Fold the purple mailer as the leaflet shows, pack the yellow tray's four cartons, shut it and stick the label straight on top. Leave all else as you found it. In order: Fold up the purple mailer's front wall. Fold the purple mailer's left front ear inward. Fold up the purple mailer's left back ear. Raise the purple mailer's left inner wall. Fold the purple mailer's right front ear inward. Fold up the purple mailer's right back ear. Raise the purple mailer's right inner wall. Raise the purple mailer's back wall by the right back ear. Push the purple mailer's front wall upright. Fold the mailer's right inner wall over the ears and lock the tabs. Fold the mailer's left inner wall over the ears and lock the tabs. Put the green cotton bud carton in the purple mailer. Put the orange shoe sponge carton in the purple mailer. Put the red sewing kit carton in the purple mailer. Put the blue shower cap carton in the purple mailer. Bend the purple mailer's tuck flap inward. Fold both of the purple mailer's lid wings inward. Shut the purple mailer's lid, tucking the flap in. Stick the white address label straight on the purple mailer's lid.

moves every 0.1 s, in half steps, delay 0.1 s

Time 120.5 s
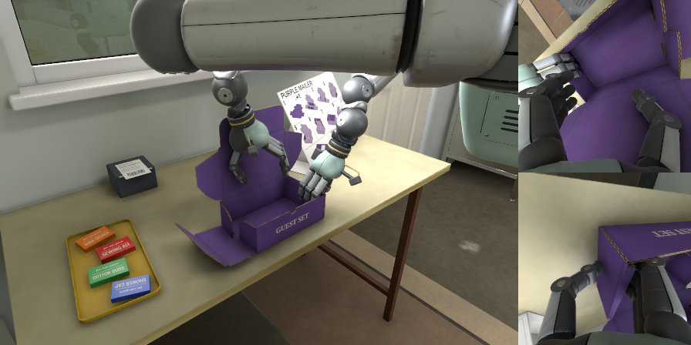C528 R535634448461592492438467429003t500491642i523514645m500512645r477510646e614532499 L503607440530594516405532493085t500550645i523449647m500448647r477449646e479518358

L525504520503486491500t500494500i500506500r500505500
L524504522504484489500t500494500i500505500m500504500r500505500
L522504521504484489500t500494500i500506500m500505500r500505500
L523504519504486489500t500494499i500505500r500505500
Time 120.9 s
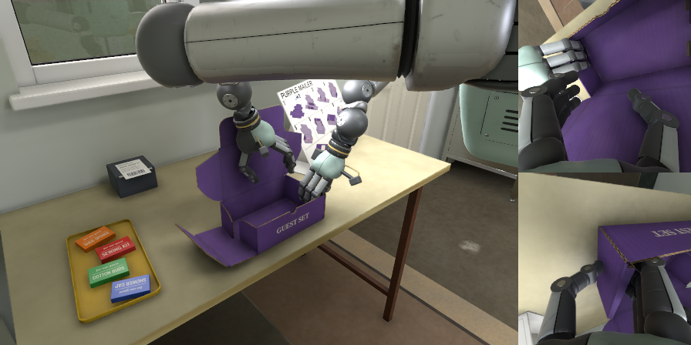C528 R535634448461592492438467429003t500491642i523514644m500512645r477510646e614532499 L508608445535591522410539483072t500545645i523455647m500455647r477455646e479522358

L525502520503486491500t500497499i500506500m500505499r500506500
L525504520503486491500t500496500i500505500m500505500r500505500e504514506
L524504522503484491500t500495500i500506500m500506500r500506500
L523504519504484489500i500505500m500505500r500505500
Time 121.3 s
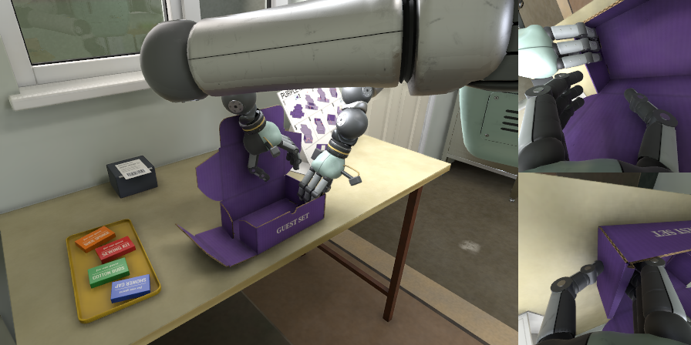C528 R535634448461592492438467429003t500491642i523514644m500512645r477510646e614532499 L513609450539588528415546474062t500540645i523461647m500460646r477461646e480526358

L523504519504486489500t500495500i500506500m500506500r500506500
L523504519503486491500t500495500i500505500m500505500r500505500
L525504520503484491500t500494500i500506500m500506500r500506500
L524502522504484489500i500505500m500505500r500505500
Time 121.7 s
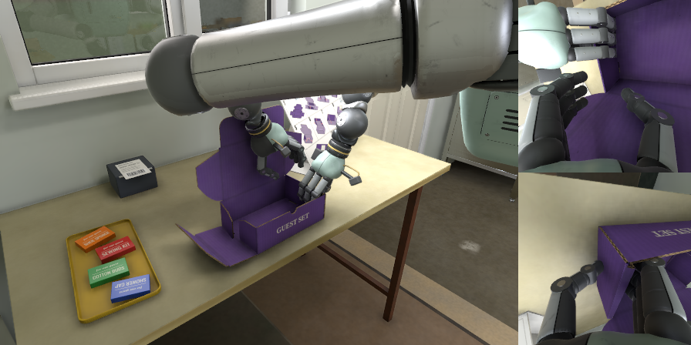C528 R535634448461592491438467429003t500491642i523514644m500512645r477510646e614532499 L518611455543584534423553466050t500534645i523467647m500466647r477467646e481531358

L525504520504486489500t500494500i500506500m500506500r500506500
L525504520503486491500t500495500i500505500m500505500r500505500
L523504519503484491500t500494500i500505500m500506500r500506500
L522502521503484491500t500495500i500505500m500505500r500505500
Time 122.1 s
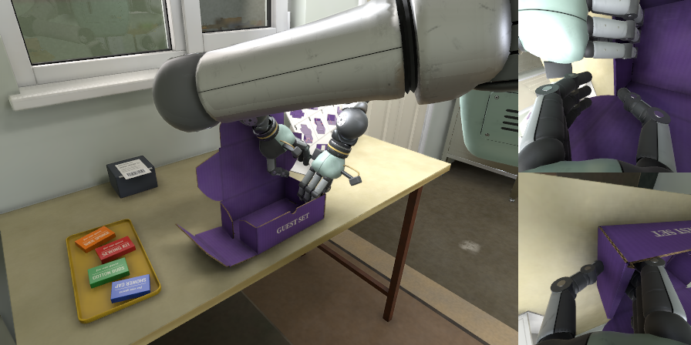C528 R535634448461592491438467429003t500491642i523514644m500512645r477510646e614532499 L523612460545579541432560459038t500528645i523474647m500473647r477474646e482536358

Rt500513495i500487494 L524502517503486491500t500495500i500505500m500505500r500505500
L519502513505490493500t500495500i500505500m500505500r500505500
L512502509504494495500t500497500i500501500m500502500r500501500
L505500504501496496500t500488496i500506498m500506498r500506498
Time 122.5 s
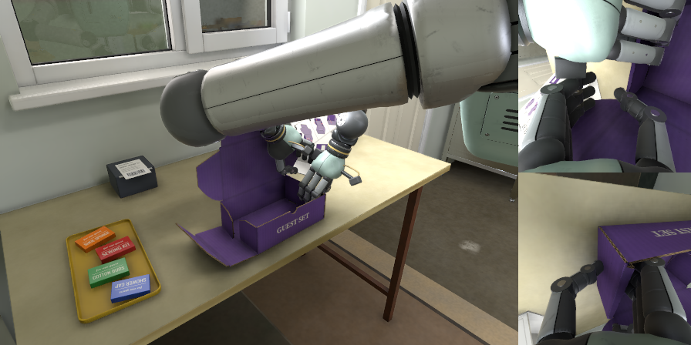C528 R535634448461592491438467429004t500491642i523514644m500512645r477510646e614532499 L527613465545575548440566454027t500523645i523479647m500479647r477479646e483541358

Lt500498500i500502500m500502500r500502500
Lt500492498i500505499m500505499r500504499
Lt500503502i500499501m500499501r500499501
L503500497m500499501
Rt500511496i500488494m500490496 L503504499
